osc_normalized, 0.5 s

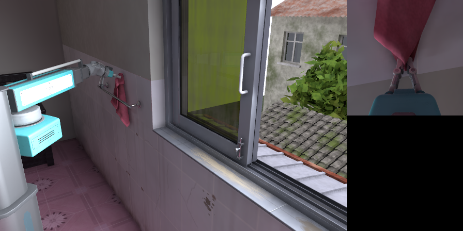R 809 -94 1153, 79 -45 -42, 50 87 1, 4. Camera -899 -886 1555, 91 23 -34, 24 -97 -1

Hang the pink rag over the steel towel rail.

[-0.005, 0.000, -0.310, 0.000, 0.000, 0.000, 1.00]
